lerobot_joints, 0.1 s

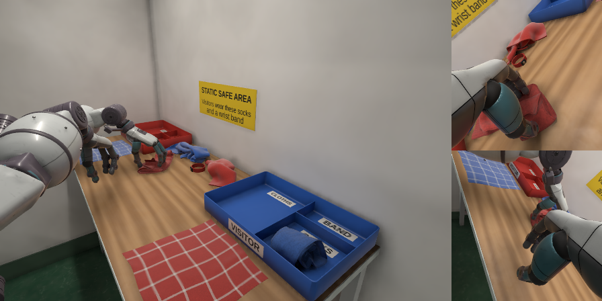R joints 38 41 -62 125 31 -66 28, 469 -5 92, 0 0 -100, 73 68 0, 42, tips 21 26 153, 30 89 155, 6 89 155. L joints 27 26 -29 96 34 -62 -2, 677 124 30, 4 -3 -100, -86 51 -5, 66, tips 21 -15 153, 29 -101 154, 5 -101 154. Torso joints 570. Base. Camera 382 -884 477, 54 76 -36, 82 -57 1
{"right_j1.pos": 38.2, "right_j2.pos": 40.9, "right_j3.pos": -62.0, "right_j4.pos": 124.7, "right_j5.pos": 30.7, "right_j6.pos": -66.2, "right_j7.pos": 28.3, "right_grip.pos": 36, "right_thumb_x.pos": 20.9, "right_thumb_y.pos": 26.5, "right_thumb_z.pos": 153.3, "right_index_x.pos": 29.6, "right_index_y.pos": 89.0, "right_index_z.pos": 154.5, "right_middle_x.pos": 6.0, "right_middle_y.pos": 89.4, "right_middle_z.pos": 154.8, "left_j1.pos": 27.3, "left_j2.pos": 26.0, "left_j3.pos": -29.0, "left_j4.pos": 96.3, "left_j5.pos": 33.9, "left_j6.pos": -62.0, "left_j7.pos": -1.7, "left_grip.pos": 55, "left_thumb_x.pos": 21.1, "left_thumb_y.pos": -15.1, "left_thumb_z.pos": 153.0, "left_index_x.pos": 29.5, "left_index_y.pos": -101.1, "left_index_z.pos": 154.2, "left_middle_x.pos": 5.5, "left_middle_y.pos": -101.2, "left_middle_z.pos": 154.1, "t1.pos": 570.0, "forward.pos": 0.0, "left.pos": 0.0, "turn_left.pos": 0.0}

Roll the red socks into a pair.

{"right_j1.pos": 38.2, "right_j2.pos": 40.9, "right_j3.pos": -62.0, "right_j4.pos": 124.7, "right_j5.pos": 30.8, "right_j6.pos": -66.2, "right_j7.pos": 28.2, "right_grip.pos": 36, "right_thumb_x.pos": 20.9, "right_thumb_y.pos": 26.4, "right_thumb_z.pos": 153.2, "right_index_x.pos": 29.6, "right_index_y.pos": 89.7, "right_index_z.pos": 154.5, "right_middle_x.pos": 6.0, "right_middle_y.pos": 88.8, "right_middle_z.pos": 154.3, "left_j1.pos": 27.9, "left_j2.pos": 25.7, "left_j3.pos": -29.2, "left_j4.pos": 95.8, "left_j5.pos": 34.0, "left_j6.pos": -62.6, "left_j7.pos": -1.7, "left_grip.pos": 67, "left_thumb_x.pos": 21.1, "left_thumb_y.pos": -6.1, "left_thumb_z.pos": 153.0, "left_index_x.pos": 29.5, "left_index_y.pos": -109.1, "left_index_z.pos": 154.2, "left_middle_x.pos": 5.5, "left_middle_y.pos": -109.2, "left_middle_z.pos": 154.1, "t1.pos": 570.0, "forward.pos": -0.1, "left.pos": -0.1, "turn_left.pos": 0.0}
